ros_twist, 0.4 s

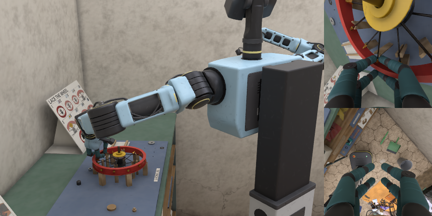R 332 -340 333, 0 0 -100, 1 -100 0, 13, tips 19 -14 131, 19 15 131, -19 15 131, -19 -14 131. L 528 351 86, 40 -37 -84, -44 73 -53, 1, tips 18 8 130, 19 -9 130, -19 -6 130, -19 6 130. Base. Camera -688 904 683, 77 -56 -30, -59 -81 -2

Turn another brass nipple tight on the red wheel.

right_twist: {linear: {x: 0.000, y: 0.001, z: 0.000}, angular: {x: 0.00, y: 0.00, z: 0.00}}
right_gripper: {position: 0.013}
right_thumb: {thumb_x: 0.000, thumb_y: 0.000, thumb_z: 0.000}
right_index: {index_x: 0.000, index_y: 0.000, index_z: 0.000}
right_middle: {middle_x: 0.000, middle_y: 0.000, middle_z: 0.000}
right_ring: {ring_x: 0.000, ring_y: 0.000, ring_z: 0.000}
left_twist: {linear: {x: 0.000, y: 0.001, z: 0.000}, angular: {x: 0.02, y: 0.00, z: 0.00}}
left_gripper: {position: 0.005}
left_thumb: {thumb_x: 0.000, thumb_y: 0.005, thumb_z: 0.000}
left_index: {index_x: 0.000, index_y: -0.005, index_z: 0.001}
left_middle: {middle_x: 0.000, middle_y: -0.005, middle_z: 0.001}
left_ring: {ring_x: 0.000, ring_y: 0.007, ring_z: 0.001}
cmd_vel: {linear: {x: 0.000, y: 0.000}, angular: {z: 0.000}}
